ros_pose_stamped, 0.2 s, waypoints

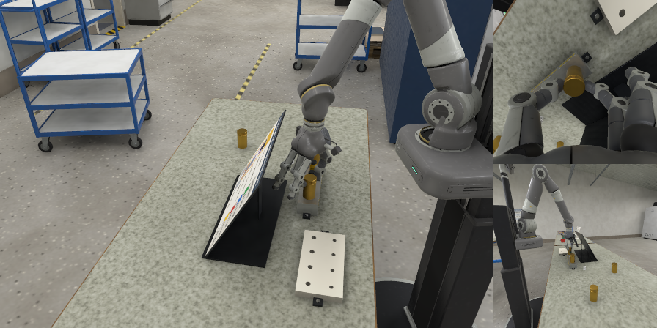R 423 -36 118, 0 0 -100, 84 54 0, 33, tips 0 -31 176, 30 97 175, 0 26 178, -30 107 171. Base. Camera 652 1032 854, -3 -84 -54, -100 4 -2
pose: {position: {x: 0.4233, y: -0.0359, z: 0.1180}, orientation: {x: -0.481, y: -0.877, z: 0.000, w: 0.001}}
gripper: {position: 0.0333}
thumb: {thumb_x: 0.0000, thumb_y: -0.0306, thumb_z: 0.1756}
index: {index_x: 0.0303, index_y: 0.0974, index_z: 0.1751}
middle: {middle_x: 0.0000, middle_y: 0.0260, middle_z: 0.1779}
ring: {ring_x: -0.0303, ring_y: 0.1069, ring_z: 0.1708}
base: {forward: 0.0000, left: 0.0000, turn_left: 0.000}

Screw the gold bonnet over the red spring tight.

pose: {position: {x: 0.4240, y: -0.0352, z: 0.1187}, orientation: {x: -0.483, y: -0.875, z: 0.000, w: 0.001}}
gripper: {position: 0.0185}
thumb: {thumb_x: 0.0000, thumb_y: -0.0170, thumb_z: 0.1720}
index: {index_x: 0.0303, index_y: 0.0947, index_z: 0.1764}
middle: {middle_x: 0.0000, middle_y: 0.0061, middle_z: 0.1713}
ring: {ring_x: -0.0303, ring_y: 0.1028, ring_z: 0.1732}
base: {forward: -0.0002, left: 0.0000, turn_left: 0.000}
